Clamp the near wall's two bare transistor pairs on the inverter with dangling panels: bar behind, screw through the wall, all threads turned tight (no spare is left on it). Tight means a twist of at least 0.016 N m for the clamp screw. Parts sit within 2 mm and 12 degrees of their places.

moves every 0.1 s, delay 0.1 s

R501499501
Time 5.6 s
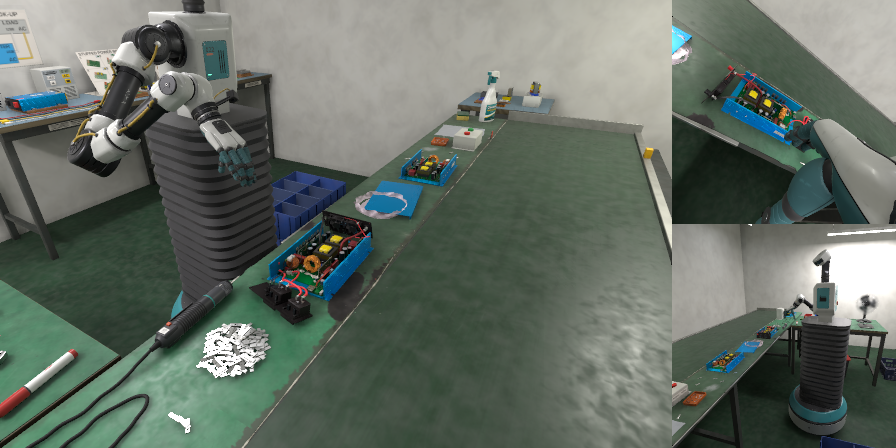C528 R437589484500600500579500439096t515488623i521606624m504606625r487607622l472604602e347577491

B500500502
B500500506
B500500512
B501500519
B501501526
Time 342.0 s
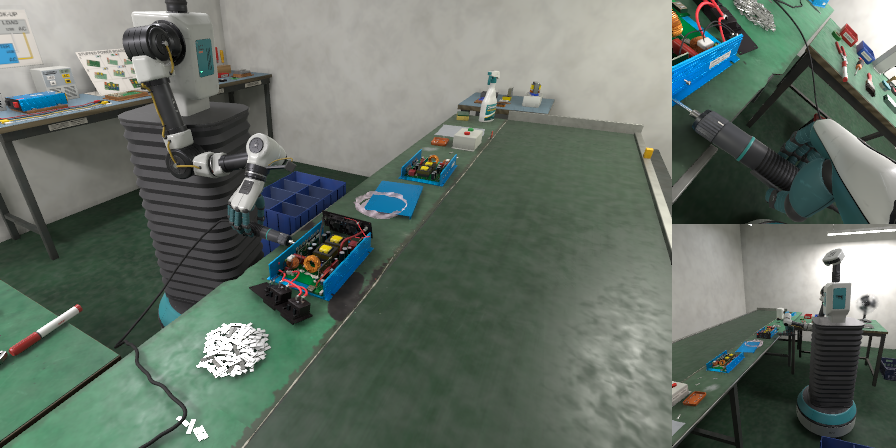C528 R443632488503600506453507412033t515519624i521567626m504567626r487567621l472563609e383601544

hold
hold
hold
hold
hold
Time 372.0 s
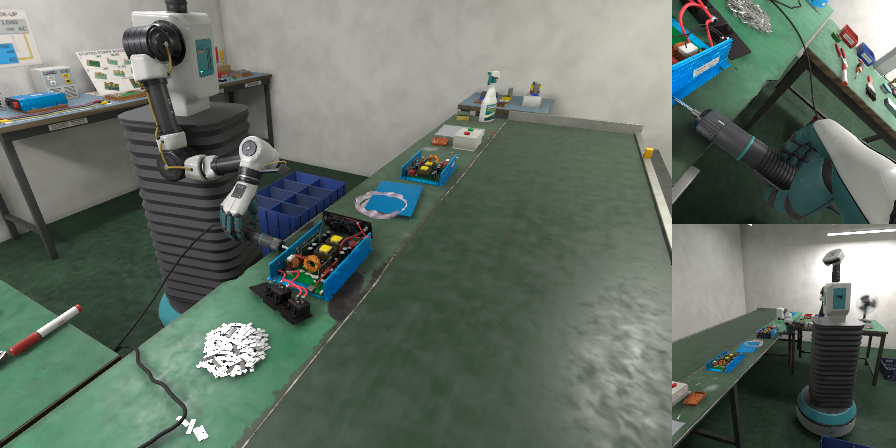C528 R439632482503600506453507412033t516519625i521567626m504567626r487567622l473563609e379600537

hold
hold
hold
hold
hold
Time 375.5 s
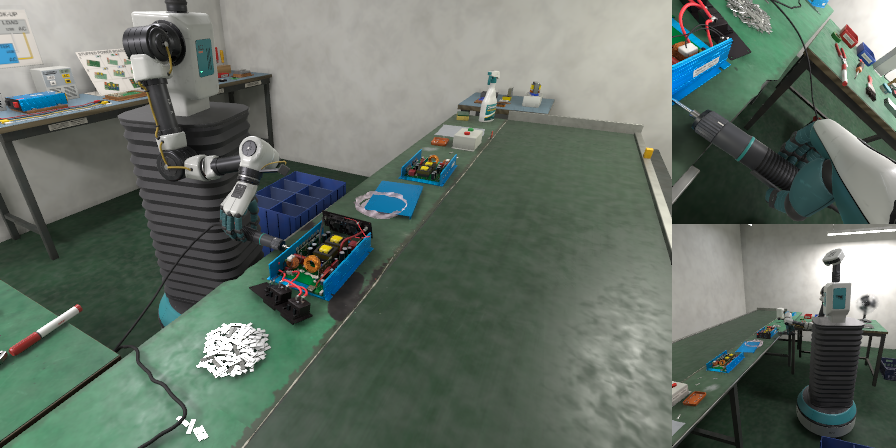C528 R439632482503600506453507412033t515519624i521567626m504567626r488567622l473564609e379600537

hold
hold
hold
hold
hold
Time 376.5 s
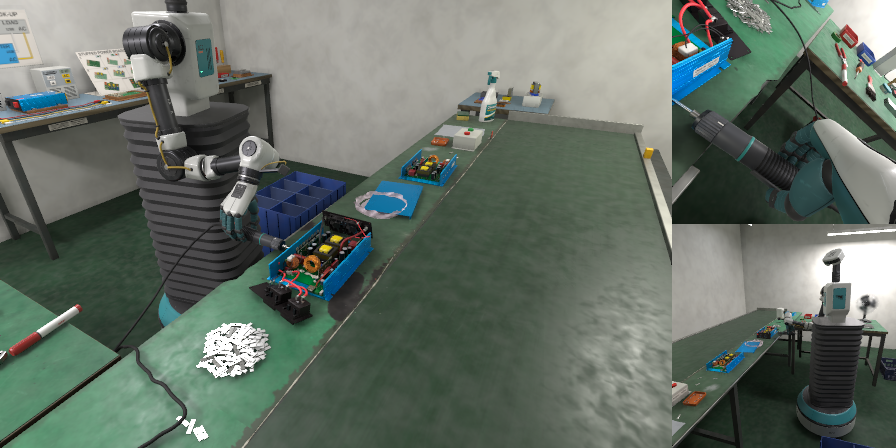C528 R439632482503600506453507412033t515519624i521567626m504567626r488567622l473564609e379600537

hold
hold
hold
hold
hold
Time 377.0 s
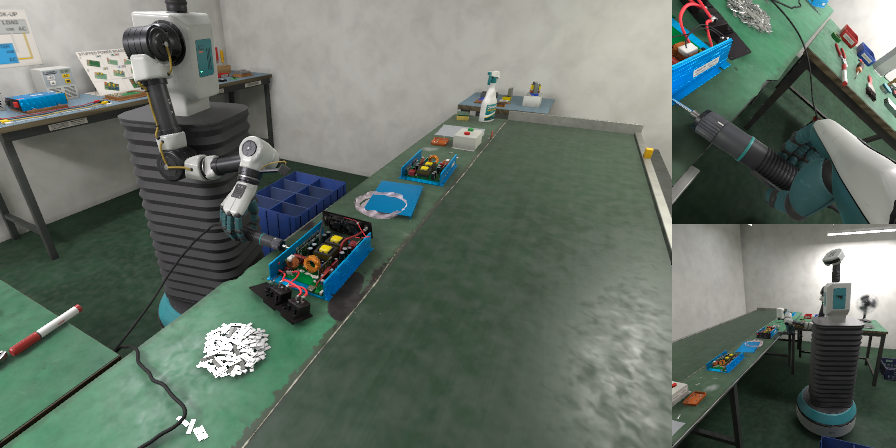C528 R439632482503600506453507412033t515519624i521567626m504567626r488567622l473564609e379600537

hold
hold
hold
hold
hold
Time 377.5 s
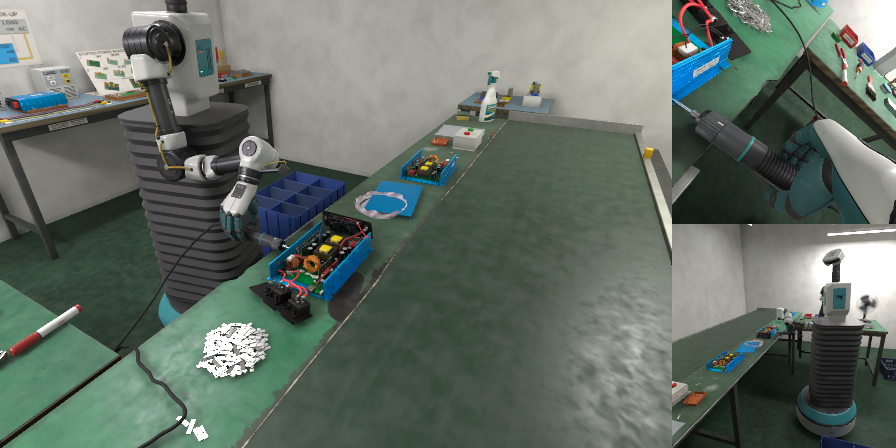C528 R439632482503600506453507412033t515519624i521567626m504567626r488567622l473564609e379600537

hold
hold
hold
hold
hold
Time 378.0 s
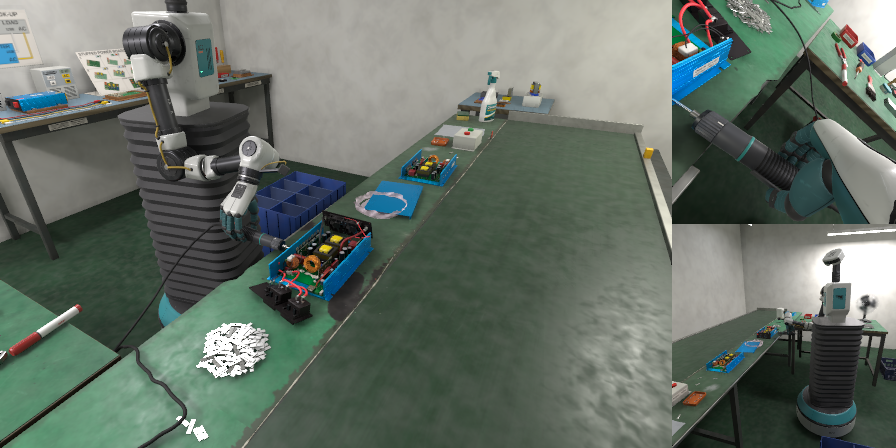C528 R439632482503600506453507412033t515519624i521567626m504567626r488567622l473564609e379600537

hold
Rl499498500
hold
hold
hold
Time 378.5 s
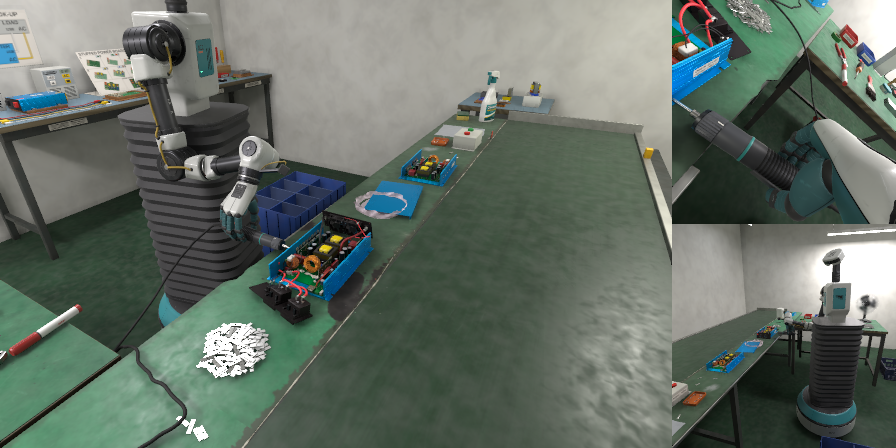C528 R439632482503600506453507412033t515519624i521567626m504567626r488567622l472564609e379600537

hold
hold
hold
hold
hold
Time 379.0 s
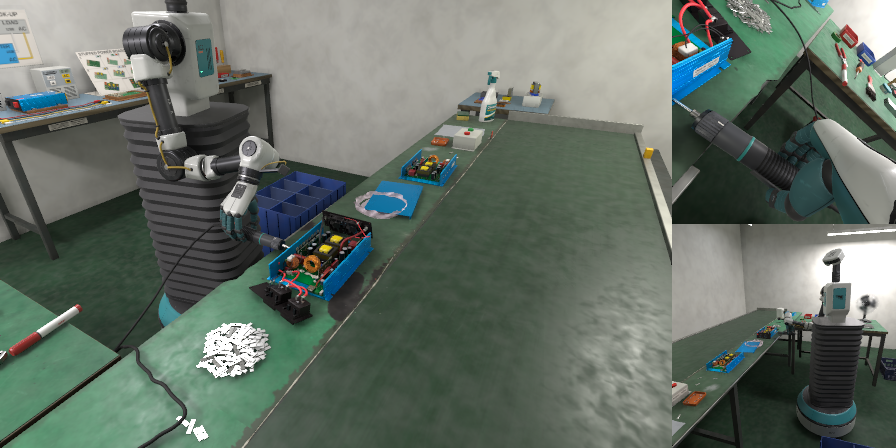C528 R439632482503600506453507412033t515519624i521567626m504567626r488567622l472564609e379600537

hold
hold
Rm501492497r500494498l501497499
hold
hold
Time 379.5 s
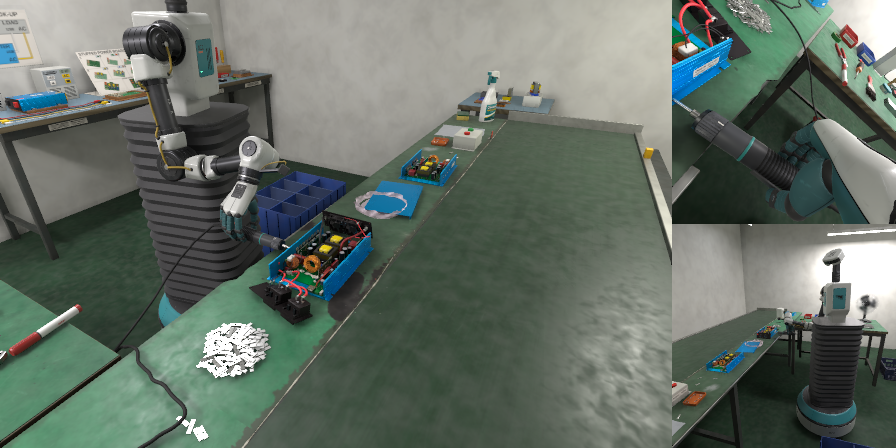C528 R439632482503600506453507412033t515519624i521567626m504567626r488567622l472564609e379600537

hold
hold
hold
hold
hold
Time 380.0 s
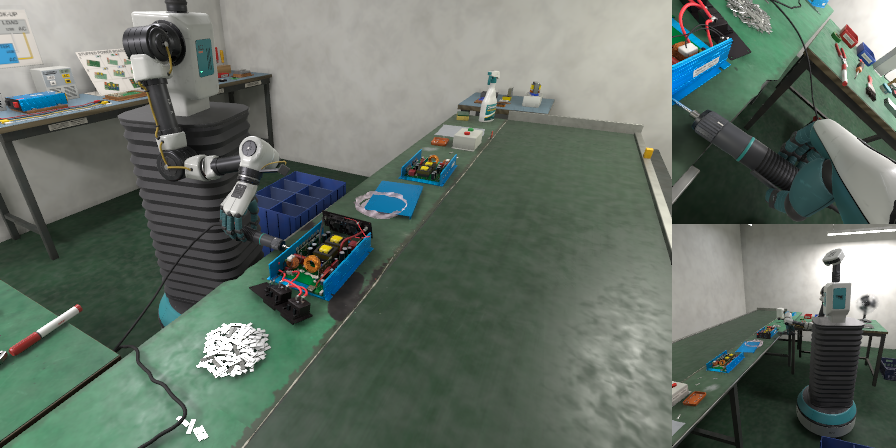C528 R439632482503600506453507412033t515519624i521567626m505567626r487567622l472563609e379600537

hold
hold
hold
hold
hold
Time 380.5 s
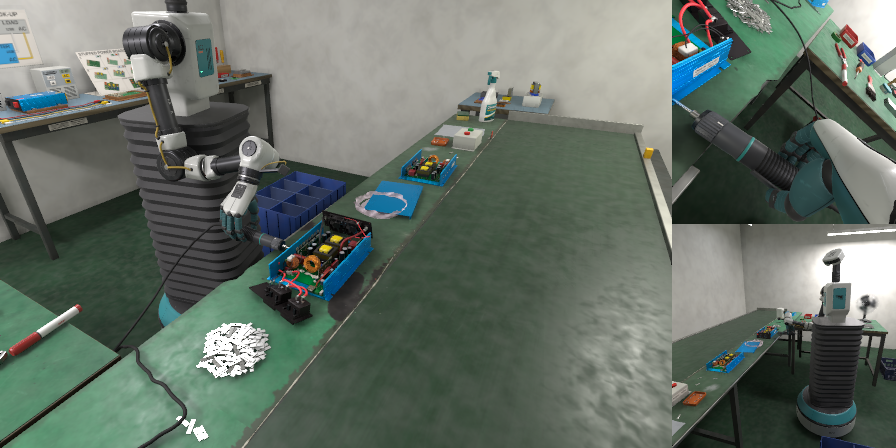C528 R439632482503600506453507412033t515519624i521567626m505567626r487567622l472563609e379600537

hold
hold
hold
hold
hold
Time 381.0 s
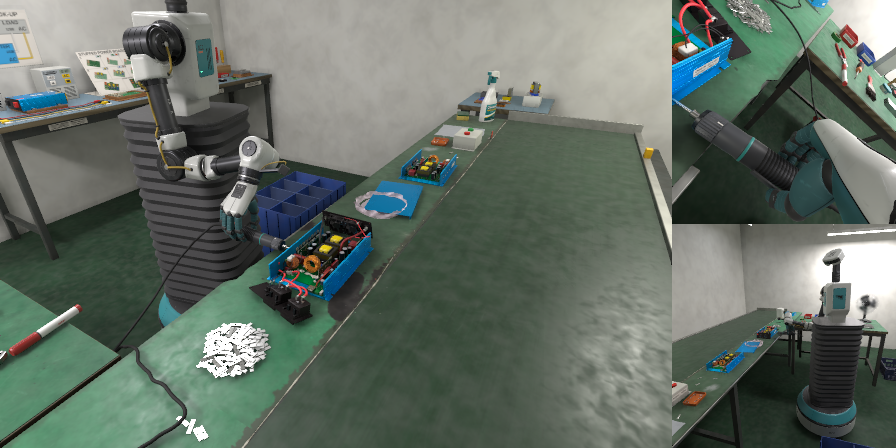C528 R439632482503600506453507412033t515519624i521567626m505567626r487567622l472563609e379600537

hold
hold
hold
hold
hold
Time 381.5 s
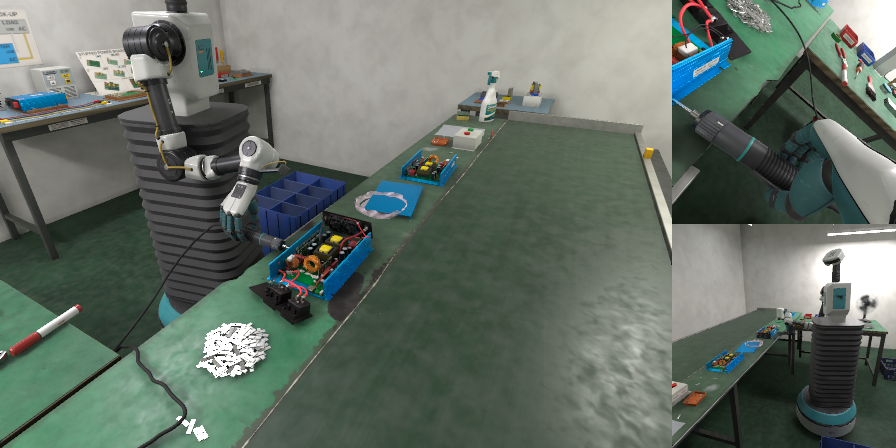C528 R439632482503600506453507412033t515519624i521567626m505567626r487567622l472563609e379600537

hold
hold
hold
hold
hold
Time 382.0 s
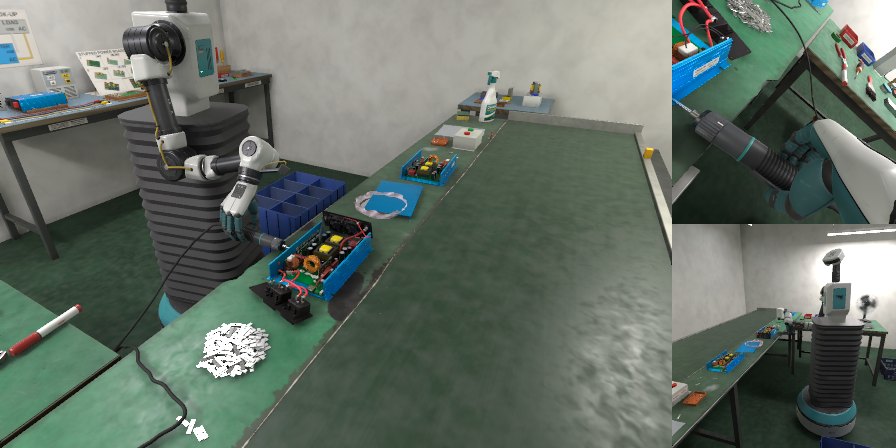C528 R439632482503600506453507412033t515519624i521567626m505567626r487567622l472563609e379600537

hold
hold
hold
hold
hold
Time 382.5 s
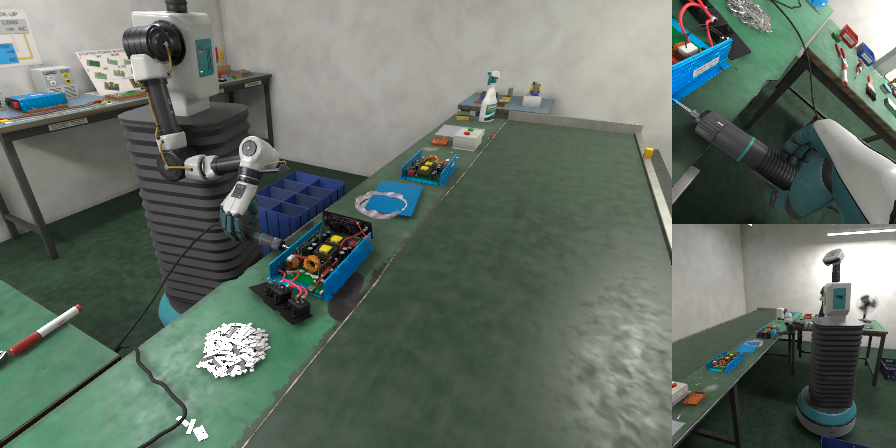C528 R439632482503600506453507412033t515519624i521567626m505567626r487567622l472563609e379600537

hold
hold
hold
hold
hold
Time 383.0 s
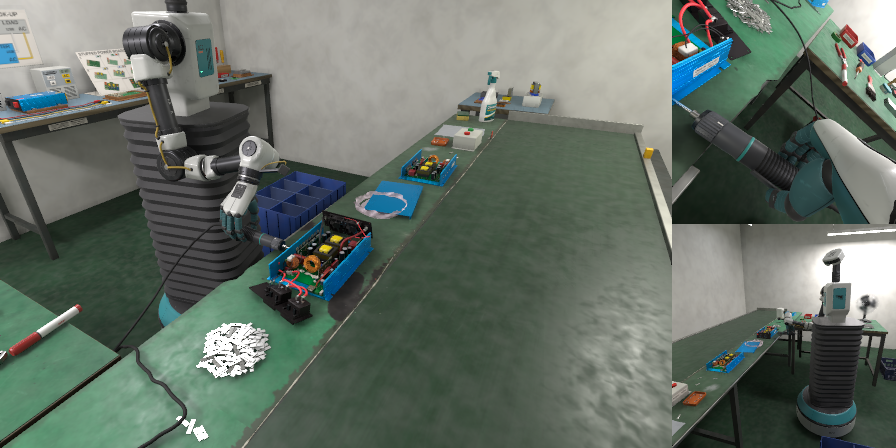C528 R439632482503600506453507412033t515519624i521567626m505567626r487567622l472563609e379600537

hold
hold
hold
hold
hold
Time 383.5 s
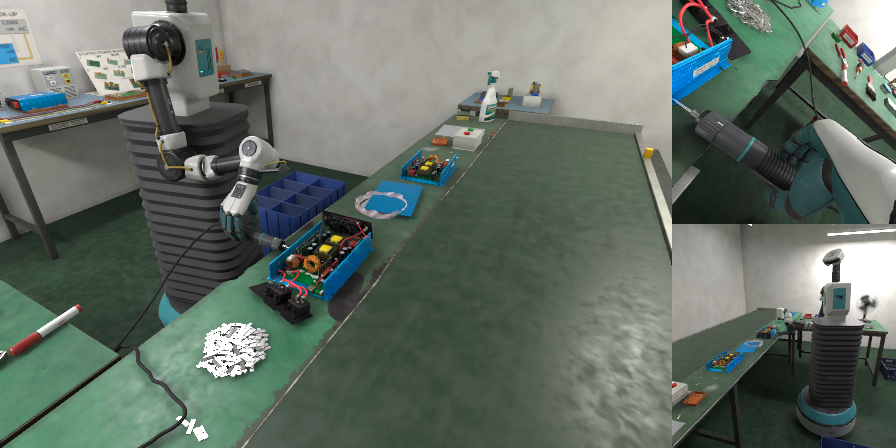C528 R439632482503600506453507412033t515519624i521567626m505567626r487567622l472563609e379600537

hold
hold
hold
hold
hold
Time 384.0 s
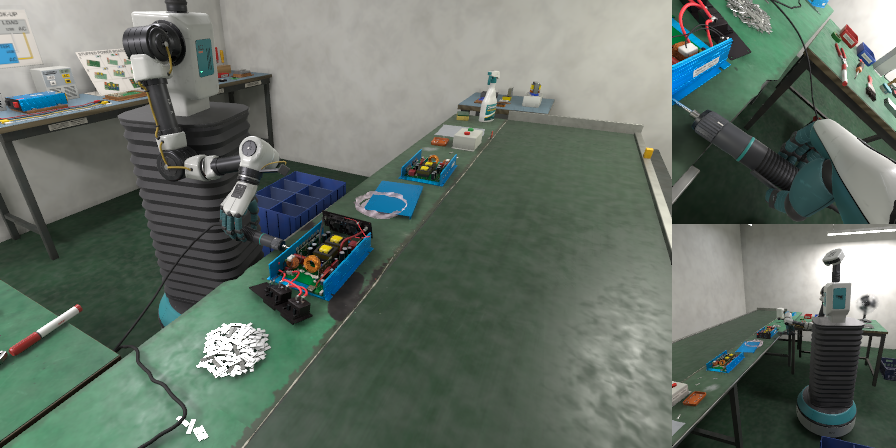C528 R439632482503600506453507412033t515519624i521567626m505567626r487567622l472563609e379600537

hold
hold
hold
hold
Rm500492497l501499500
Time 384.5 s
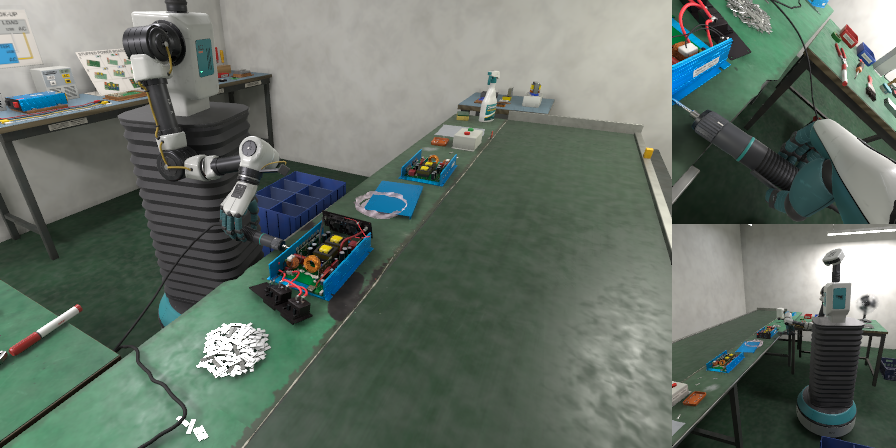C528 R439632482503600506453507412033t515519624i521567626m505567626r487567622l472563609e379600537

hold
hold
hold
hold
hold
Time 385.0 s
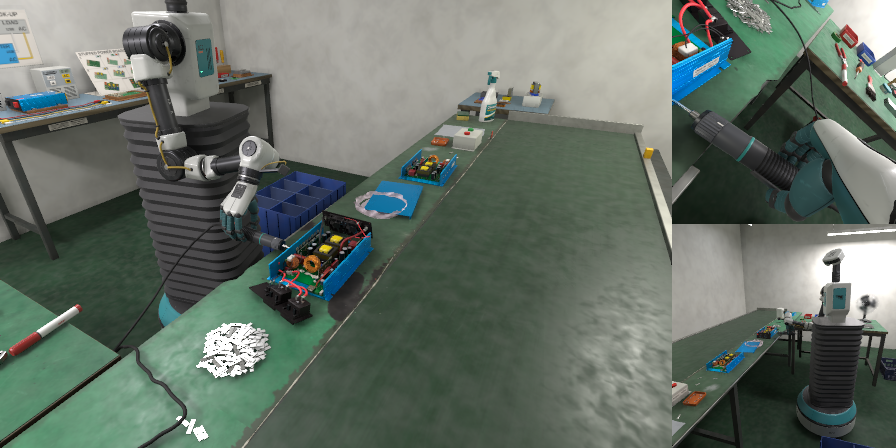C528 R439632482503600506453507412033t515519624i521567626m504567626r487567622l473564609e379600537

hold
hold
R501496501
R502496500
hold
